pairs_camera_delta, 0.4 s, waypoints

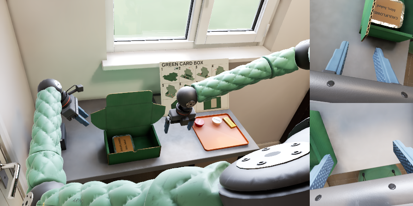R 106 120 1167, -12 69 71, 96 -10 26, 104. L -305 72 1105, 48 59 65, 27 60 -75, 44. Base. Camera 926, 9 -78 -62

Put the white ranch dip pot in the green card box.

R: position x=+136 y=-30 z=+89 rotation rx=-1.3 ry=+0.0 rz=-0.4 | L: position x=+0 y=+0 z=+0 | base forward=+0 left=+0 turn_left=+0.0
